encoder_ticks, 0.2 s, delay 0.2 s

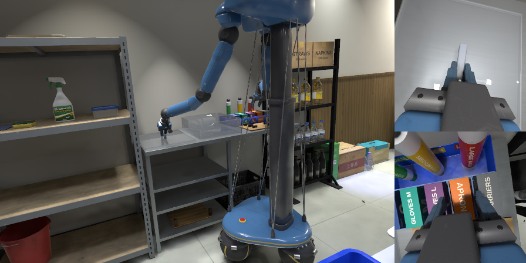R joints 52 3 103 15 -80 -31, 417 -545 949, 47 -17 -87, -34 -94 0, 69. L joints 18 24 51 34 -46 -57, 665 315 842, 60 -23 -76, -36 -93 0, 18. Torso joints 788. Base. Camera -793 1299 1234, 72 -66 -22, -68 -72 -7
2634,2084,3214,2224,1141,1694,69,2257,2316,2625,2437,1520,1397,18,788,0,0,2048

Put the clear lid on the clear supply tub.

2635,2083,3215,2225,1141,1693,69,2257,2286,2751,2394,1440,1463,0,788,0,0,2048
